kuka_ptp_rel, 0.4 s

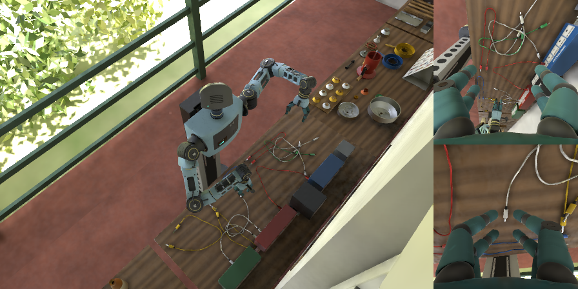R joints 35 33 -61 127 46 -110 172, 330 -88 920, 5 -2 -100, -15 -99 1, 22, tips 19 -19 131, 19 19 131, -19 19 131, -19 -19 131. L joints 95 111 -75 122 114 -102 -153, 298 409 1135, 5 -26 -96, 98 18 0, 88, tips 19 52 131, 19 -52 131, -19 -52 131, -19 52 131. Torso joints 760. Base. Camera 776 -667 2594, -40 35 -85, 72 69 -5

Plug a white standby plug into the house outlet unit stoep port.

R: PTP_REL {A1 -4.56, A2 1.06, A3 -1.96, A4 -5.60, A5 -5.78, A6 8.05, A7 -0.44}
R: GRIP(22.2)
